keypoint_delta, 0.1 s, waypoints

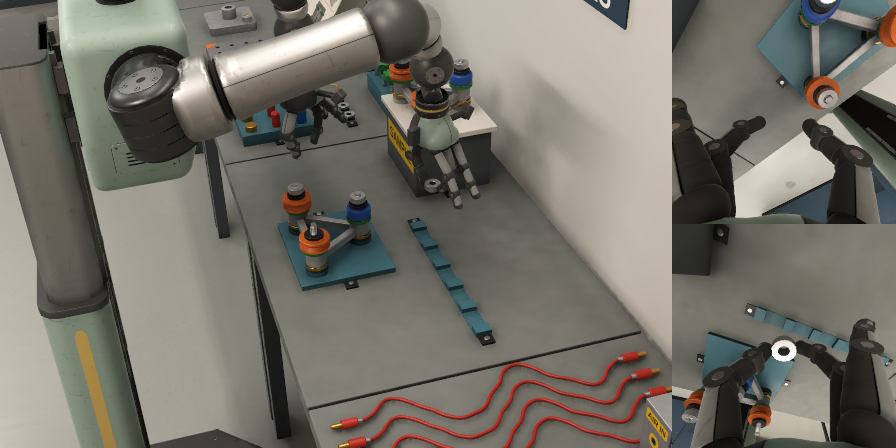R 127 929 1510, 1 100 1, 66 0 -75, 24, tips 0 -22 144, 23 85 143, 0 20 146, -23 84 142. L -112 896 1621, 1 100 0, -55 0 -83, 43, tips 0 31 145, 23 -102 129, 0 -29 146, -23 -101 131. Base. Camera 1067, -3 56 83, 100 6 0

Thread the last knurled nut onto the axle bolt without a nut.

R414481466504501480496501515t500512496i500504497m500483494r500495503 L500500500503501505498501497t500500500i500500500m500500500r500498498 B500500500
